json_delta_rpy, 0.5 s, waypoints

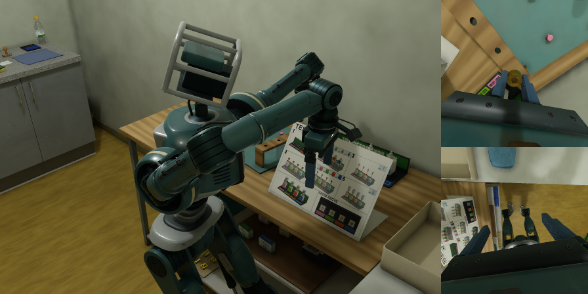R 413 -48 446, 0 0 -100, 0 -100 0, 110. L 39 741 163, 1 -1 -100, -30 95 -1, 29. Base. Camera 725 -970 1073, -47 72 -50, 85 53 -4

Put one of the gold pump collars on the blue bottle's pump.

{"right": {"position": {"x": 0.8, "y": -1.1, "z": -0.4}, "rotation": {"roll": 0.1, "pitch": 0.1, "yaw": 0.0}}, "left": {"position": {"x": 0.5, "y": -0.6, "z": 0.9}, "rotation": {"roll": 0.1, "pitch": 0.2, "yaw": 0.0}, "grip": 0.00}, "base": {"forward": 80.4, "left": -26.2, "turn_left": -5.5}}
